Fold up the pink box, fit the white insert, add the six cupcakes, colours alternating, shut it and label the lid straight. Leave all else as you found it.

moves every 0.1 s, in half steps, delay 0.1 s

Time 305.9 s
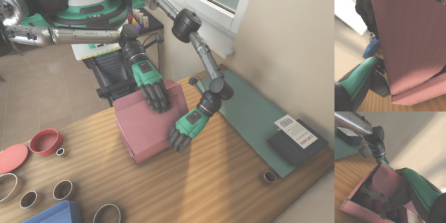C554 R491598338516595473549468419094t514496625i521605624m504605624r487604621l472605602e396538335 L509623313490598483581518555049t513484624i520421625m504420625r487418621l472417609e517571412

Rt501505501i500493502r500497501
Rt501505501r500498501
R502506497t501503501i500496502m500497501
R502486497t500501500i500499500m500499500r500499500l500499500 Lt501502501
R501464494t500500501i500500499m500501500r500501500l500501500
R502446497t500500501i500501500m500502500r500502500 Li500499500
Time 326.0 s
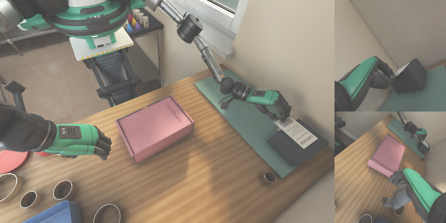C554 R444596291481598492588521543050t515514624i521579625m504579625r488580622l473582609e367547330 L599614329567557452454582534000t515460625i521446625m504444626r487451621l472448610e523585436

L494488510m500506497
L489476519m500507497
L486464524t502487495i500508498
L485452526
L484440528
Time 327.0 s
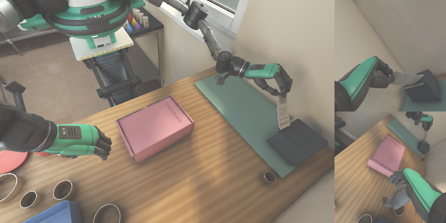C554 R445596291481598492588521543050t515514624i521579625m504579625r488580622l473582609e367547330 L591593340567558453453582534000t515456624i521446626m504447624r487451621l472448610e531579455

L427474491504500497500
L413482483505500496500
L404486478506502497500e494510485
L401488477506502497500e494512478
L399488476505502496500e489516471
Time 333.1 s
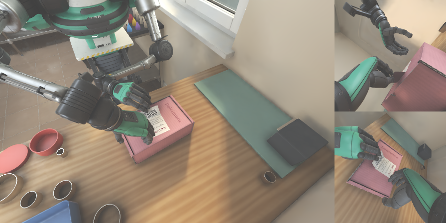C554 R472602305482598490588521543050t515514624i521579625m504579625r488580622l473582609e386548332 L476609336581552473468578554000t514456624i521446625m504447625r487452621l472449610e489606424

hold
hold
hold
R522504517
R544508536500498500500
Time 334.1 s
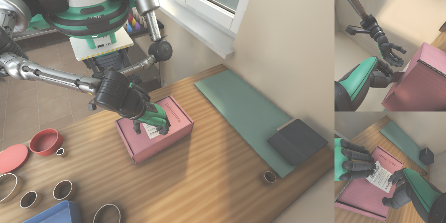C554 R483606314481598490587521544050t515514624i521579625m504579625r488580622l473582609e395550334 L476609336581551473468578553000t514456624i521446625m504447625r487452621l472449610e488607424

R503528502
R500518500
hold
hold
Lt500494498i500505498m500501499
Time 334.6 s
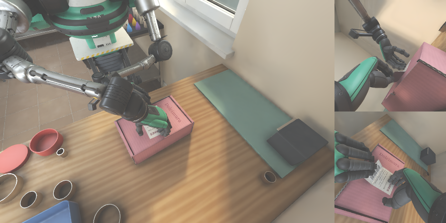C554 R484609315482598490587520544049t515514624i521578625m504578625r488580622l473582609e396552335 L476609336582551473468578553000t515457624i520446625m505447625r487452621l472449610e488606424

Ri500502501m500502501 Lt500499500i500501500m500500501
Ri500503501 Lt500501500i500499500m500499500r500499500l500499500
Rm500503501 Lt500502500i500498500m500498500r500498500l500498500
Lt500502500i500498500m500497500r500497500l500497500
Ri500504500 Lt500503500i500497500m500496500r500496500l500496500
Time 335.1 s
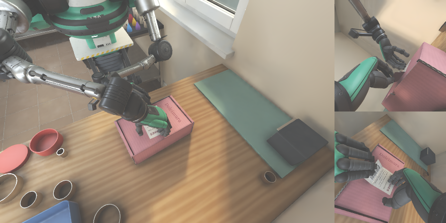C554 R484609315483598491587520544049t515514624i521578626m504578625r488580622l473582609e396552335 L476609336582551473468578553000t514458624i521445625m504446625r487450621l472448610e488607424

Lt500511500i500492500m500492500r500489500l500489500
Rm500503500 Lt501514499r500491500
Lt501513499i500496500r500491500
Ri500504500 Lt500508499r500495500l500495500
R498508499m500503501 L495496504
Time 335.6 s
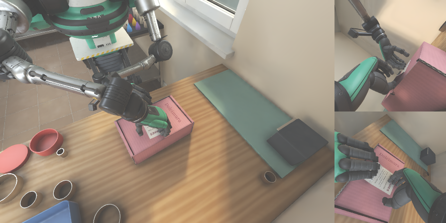C554 R484609315482598491587520544049t515514624i521578625m504579625r488580622l473582609e396552335 L476610336582551474468578553020t516472624i521437625m504437625r487438621l472437610e488607424

Ri500505501 L490494513e490508513
L484492521t499502500e483516522
Ri499505501m500504501 L483494527t498500501e483516522
Ri499505500 L485498526t499496501e489516524
L490498526502502501500t500495501e488518530
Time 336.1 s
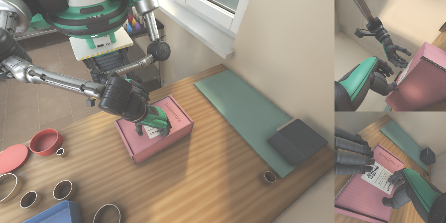C554 R484609315483598491587520544051t515514624i521579626m504580625r488580622l473582609e396552335 L473608341581552473468578553022t515474624i521437625m504437625r487436621l472434610e486609428

Ri500505500m500502501 L500496521511512504500e504514539
L518490512523526508500
L533486507531536510500
L542488503534540512500
L543490501537540512500
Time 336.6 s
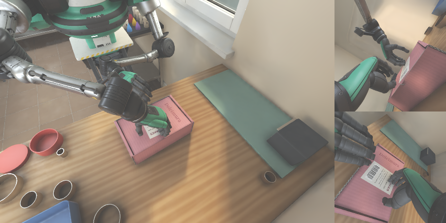C554 R484609315483598491587520544051t515514624i521579625m504580625r488580622l473582609e396552335 L476607345572561468476565572018t515470625i521437625m504437625r487436621l472434610e492611438

Rm499502501 L544492499537540512500
L542494498536542513500e576460531
L543496497536542513500
L542498498536542513500
L542498498536542513500
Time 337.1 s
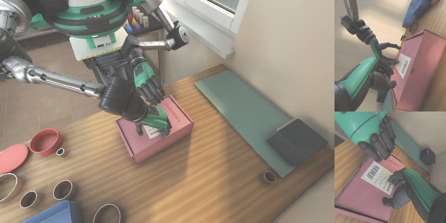C554 R484609315483598491587520544050t515514624i521579625m504579625r488580622l473582609e396552335 L486606345553578468503536593018t515470625i521437625m504437625r487436621l472434610e511602447

L542496498536540513500
L540496497538540514500
Rm500502501 L540494497537542516500
L541494496537542516500
L543496497538540514500
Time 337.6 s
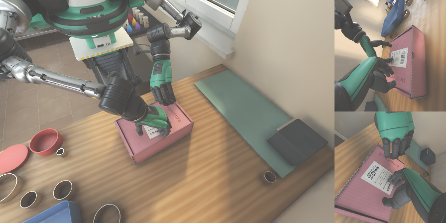C554 R484609315483598491587520544050t515514624i521579625m504579625r488580622l473582609e396552335 L497605345534592480536507593018t515470625i521437625m504437625r487436621l472434610e524588449

Ri501505500 L541496496538540514500
L539498496537542516500
L537500495537542516500
L530506496534540512500
L521512496531536510500
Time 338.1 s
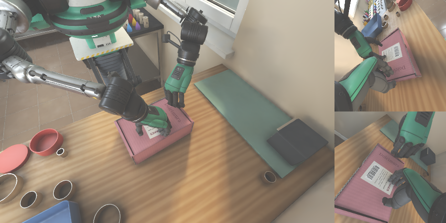C554 R484609315483598490587520544051t515514624i521580625m504579625r488580622l473582609e396552335 L507605345519598503568485572018t515470625i521437625m504437625r487436621l472434610e528579439

Ri500504501 L514520496521524507500
L508528498510510503500
L504532500
L500532500500500500500
L500524500
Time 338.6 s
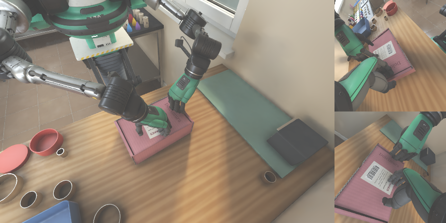C554 R484609315483598491587520544051t515514624i521580626m504579626r488580622l473582609e396552335 L509611345516598513578479559018t515470625i521437625m504437625r487436621l472434610e526578431

L500514500
Rm499502500 Li500498501
Ri500503500 Lm499498501
Li501497501
L504512500i501496501
Rm500501500 L504516500
R494510506 L503520502i501495501m500497501
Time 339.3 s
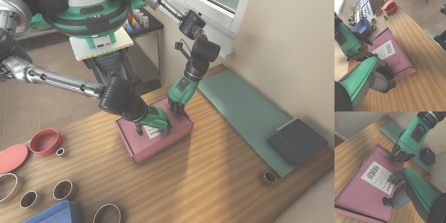C554 R484609315483598491587520544051t515514624i521580626m503580625r488580622l473582609e396552335 L509612344516598512578480559016t515470625i521439625m504438625r487436621l472434610e525579431

R487510520m501501500e480494491
R479510529i500502500 L503518502i500494502
R477510533m501500500 Li500493503m500495502
R477510533i501502500 Li500492503
R477510533 Lm500494503
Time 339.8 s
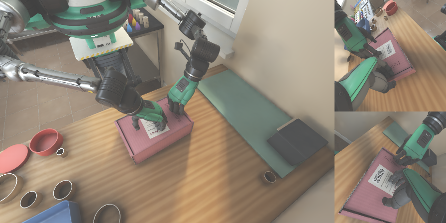C554 R480609321483598490588520544051t515514624i520580625m504580625r488580622l473582609e390551333 L509612344516598511578481559016t515470625i521440624m504438624r487436621l472434610e525579431

R477510533i502502500m500499500 Li501491503
R477510533i502501500 Li501490503
R477510533 Li501489503
R477510533e475492495 Lm499494502
R481504526 Li501488502
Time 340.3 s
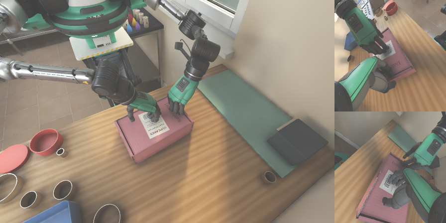C554 R475610330483598490588520544050t515514624i521579625m504579625r488580622l473582609e382551331 L509612344516598511578481559016t515470625i521440625m504437625r487436621l472434610e525579431

R490496513
R498486503i500502501 L503518502i501488502
R501478498i499500500 L503510502i500487503m500494503
R502482497i499498500 L503508502
hold
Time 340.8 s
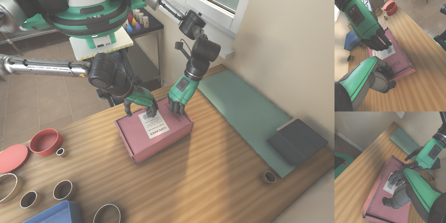C554 R473607333481598490587521544051t515514624i521581625m504579625r488580622l473582609e379549331 L509612345516598512578480559019t515470625i521437626m504435625r487436621l472434610e525579431

R501498498 Li501489502
Lm500497502
Li501490501
Lm500498501
L500512500
R502502497
Li500492501m499498501
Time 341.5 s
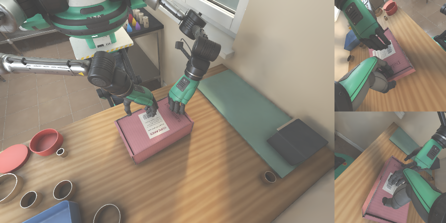C554 R473606332481598490587521544050t515514624i521579625m504579625r488580622l473582609e380548331 L509612345516598512578480559020t515470625i521435626m504435626r487436621l472434610e526579431

hold
Li500493502
Li500493502m500498501
R501498498t500497500i500503500m500503500r500503500l500503500 L500506500t500503500i500490502m500495501r500497500l501497500
R499484497t500495500i500505500m500505500r500505500 L502484501t500509500i500483500m500489500r500491500l501492500
R495468493501504498500 L507460504500496500500t500514500i500476499m500485500r500486500l501488500
R478466478502512492500l500503500 L519450515493486505500t500516500i500482498m500483499r500484500l500484500
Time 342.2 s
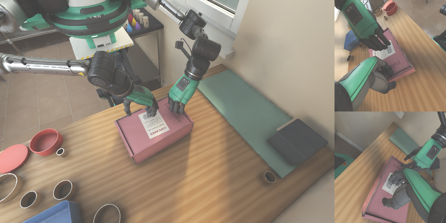C554 R473605332481598490587521544055t515512624i521582625m504582625r487583622l473584609e379548331 L509611345516598512578480559029t515473625i521427627m504431626r487433621l473430610e526579431

R458472465503520486500l500502500 L532458529486476508500t500513500i500495499m500489499r500488500l500490500
R447478456505528480500e411498499 L541466537482468511500i500502500m500495499r500493500l500493499
R444480453505530480500 L545470539482466511500i500504501
R443482450506530481500 L546472540484468512500m500501500
R443482450506530481500 L546474540484468512500
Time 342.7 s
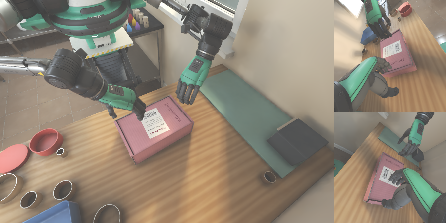C554 R463598323493600496596508527060t515509624i521584625m504584625r487585621l473587609e362547330 L517601351507600503564493576061t515491625i521414625m504415625r487416621l473414609e531577445

R440482448506530481500 L545474539483466514500i500501500e512482585
R436482446504530481500 L543474538481466513500e509476586
R433482444503526483500 L545472539482468511500e505470585
R430484445501524487500 L541476537485470510500
R428484441500522488500 L524484523491482509500
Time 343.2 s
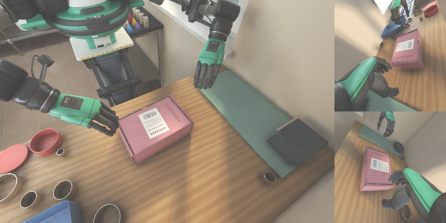C554 R447593309510599499599490501060t515509624i521584625m504584625r487585621l473587609e340548336 L529594361497599488539513591060t515491625i521416626m504416625r487415621l473413609e533572467

R428486444500522491500 L508496507
R453492462501514494500 L501500498500500500500
hold
R499500497
hold
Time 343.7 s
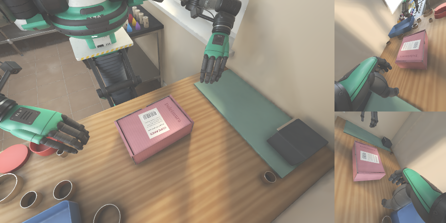C554 R434590298517598498598482487060t515509624i521584625m504584625r487585621l473587609e329548342 L532592363494598483531518594060t515491625i521416626m504416625r487415621l473413609e533569473

hold
hold
hold
hold
hold
